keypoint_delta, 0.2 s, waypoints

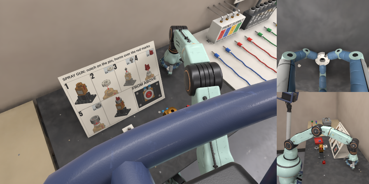R 198 772 701, 0 100 0, -93 0 -38, 28, tips 0 -23 131, 19 10 131, -19 11 131. Camera 772, 2 82 57, 100 -2 0

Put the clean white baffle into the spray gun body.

R501488496485500496513500508t500512494i484492489m516491489
